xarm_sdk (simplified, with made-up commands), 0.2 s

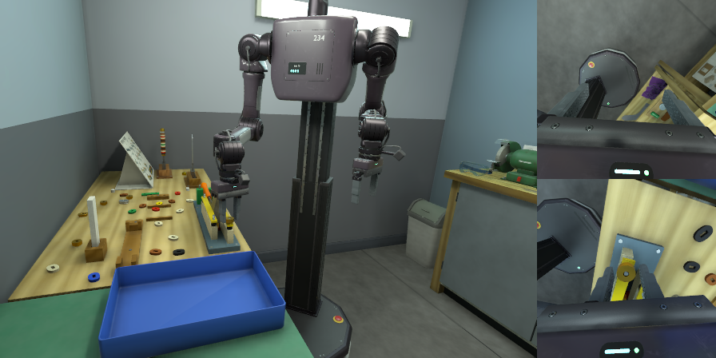R 392 -146 884, 0 0 -100, 87 -49 0, 38. L 222 241 970, 0 0 -100, 93 -36 0, 110. Base. Camera 1185 283 1252, -90 -35 -26, -37 93 5
right.set_servo_cartesian([391.5, -146.0, 883.6, 179.9, 0.0, 61.0])
right.set_gripper_position(292)
left.set_servo_cartesian([221.9, 240.8, 970.4, -179.9, 0.2, 68.9])
left.set_gripper_position(850)
base.move(0.0, 0.0, 0.0)

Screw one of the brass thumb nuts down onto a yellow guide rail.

right.set_servo_cartesian([391.4, -145.8, 883.6, 180.0, 0.0, 85.7])
right.set_gripper_position(0)
base.move(0.1, 0.0, 0.0)
